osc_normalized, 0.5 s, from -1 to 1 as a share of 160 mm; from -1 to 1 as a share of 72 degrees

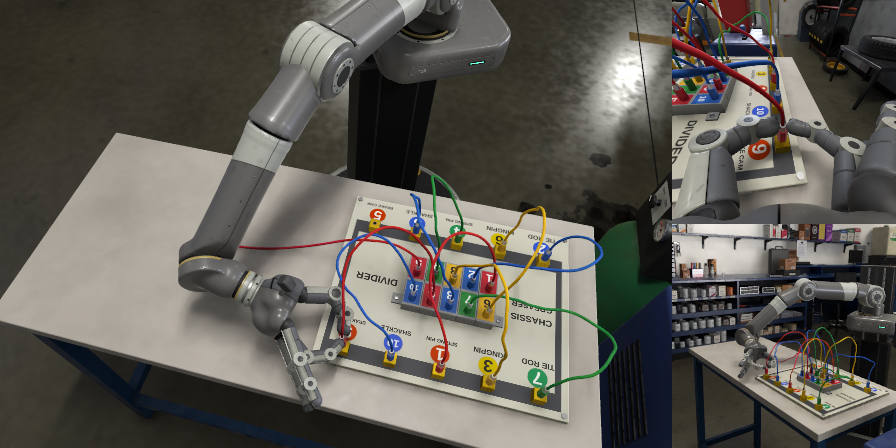R 663 -319 70, 56 78 -29, 81 -58 0, 8, tips 0 -18 158, 30 123 159, 0 14 160, -30 121 160. Base. Camera 986 -405 919, -55 12 -83, 22 98 0

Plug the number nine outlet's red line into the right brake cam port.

[0.002, 0.001, 0.008, 0.000, 0.000, 0.000, 1.00, 0.000, 0.065, -0.040, 0.000, -0.037, 0.031, 0.000, -0.119, -0.074, 0.000, -0.033, 0.032, 0.000, 0.000, 0.000]
